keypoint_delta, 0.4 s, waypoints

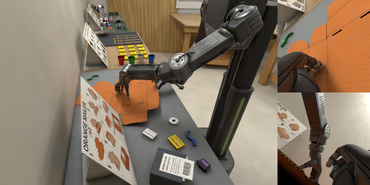R 87 599 946, -82 53 -23, -51 -85 -15, 28, tips 11 12 90, 13 68 91, 5 37 63, -8 34 55, -18 32 50. L -91 642 916, 5 99 -13, 51 -14 -85, 81, tips 12 11 103, 18 -89 104, 4 -91 105, -11 -90 102, -24 -88 86. Base. Camera 1463, 0 57 82, 100 1 0

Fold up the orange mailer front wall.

R489499500496496499494487499t501499500i500501500m501500500r499499500l500500500 L506517490494505515503496506t500500500m502510503r500500500 B500500500
